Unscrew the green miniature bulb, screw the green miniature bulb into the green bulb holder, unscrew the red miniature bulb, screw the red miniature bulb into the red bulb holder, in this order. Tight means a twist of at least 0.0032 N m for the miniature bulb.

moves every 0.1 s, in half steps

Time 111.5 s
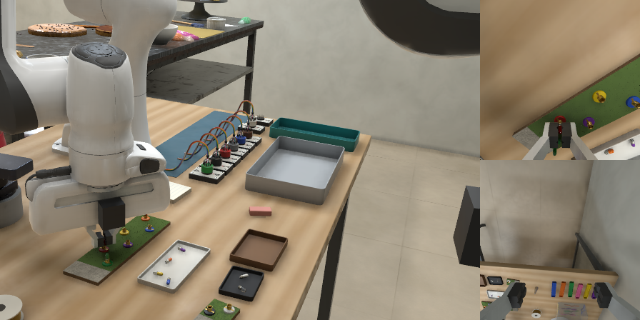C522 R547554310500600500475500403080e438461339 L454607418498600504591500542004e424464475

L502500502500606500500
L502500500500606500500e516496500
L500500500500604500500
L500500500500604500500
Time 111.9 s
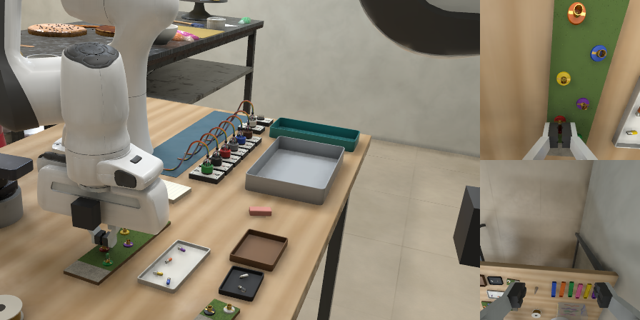C522 R547554310500600500475500403080e438461339 L454607419502600505592500462004e429463475

L502500498500606500500
L502500498500606500500
L500500500500604502500e524496502
L500500500500604502500
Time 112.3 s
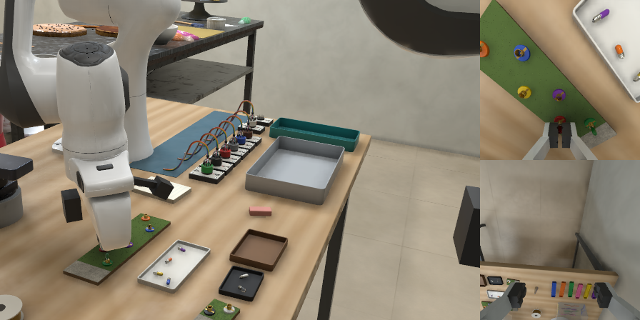C522 R547554310500600500475500403080e438461339 L454607418505600502534500406004e434462476

L500500498500606500500
L500500498498606500500
L500500500500604502500
L500500500500604502500
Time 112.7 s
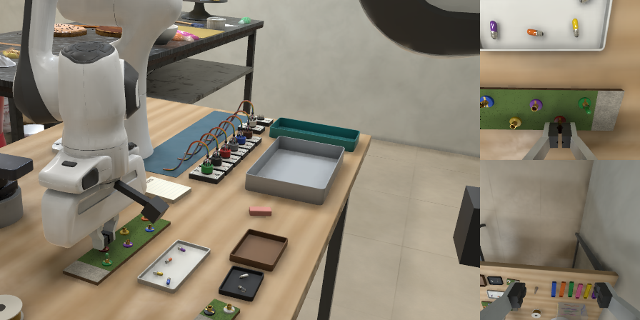C522 R547554310500600500475500403080e438461339 L454608418505600498453500412004e442462476

L500500498500604502500e536500505
L500500500500606502500e534500505
L500498500500596500500e536500507
L500498500500576500500e532500507
